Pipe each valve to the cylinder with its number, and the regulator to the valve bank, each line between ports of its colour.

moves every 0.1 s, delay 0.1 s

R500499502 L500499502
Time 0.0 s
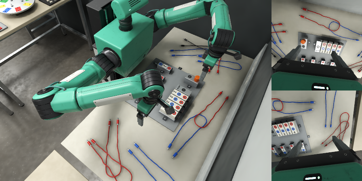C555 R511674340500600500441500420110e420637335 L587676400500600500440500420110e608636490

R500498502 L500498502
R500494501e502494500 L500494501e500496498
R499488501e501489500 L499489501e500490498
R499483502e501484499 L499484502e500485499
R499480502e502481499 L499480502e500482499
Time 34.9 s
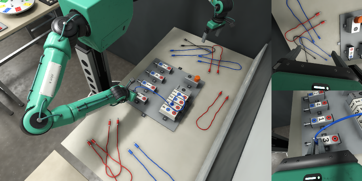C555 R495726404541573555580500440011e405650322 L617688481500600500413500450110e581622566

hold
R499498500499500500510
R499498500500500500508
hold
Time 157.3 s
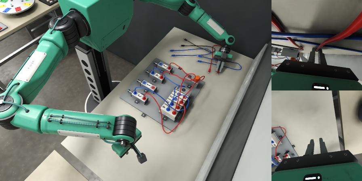C555 R487689306500600500431500428019e396626321 L640736451470557424593500463011e583665537

hold
L498488500
L496474499502502500500
L491459494506507497500
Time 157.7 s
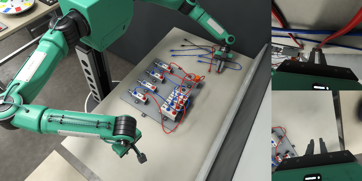C555 R488689306500600500431500428019e395626321 L640733450470558424593500463011e584664538

L484453490511512495500
L480449486514515493500e513461497
L478448484514517492500e513459491
L478449484514518491500
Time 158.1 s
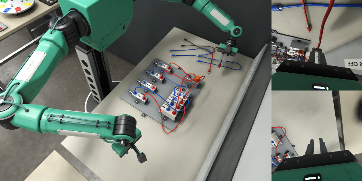C555 R487688306500600500431500428019e395626321 L633713446463572441585500447011e587651542

L477451483515519490500
L473460481515519488500
L469470477514520486500
L465484473513521484500
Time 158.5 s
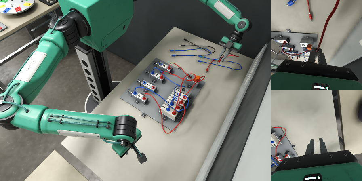C555 R487688306500600500431500428019e395626321 L622695438465588469567500426011e592636535

L462494471512521483500e505481465
L461499470510521483500
L460499469509521482500
L461500469508521481500
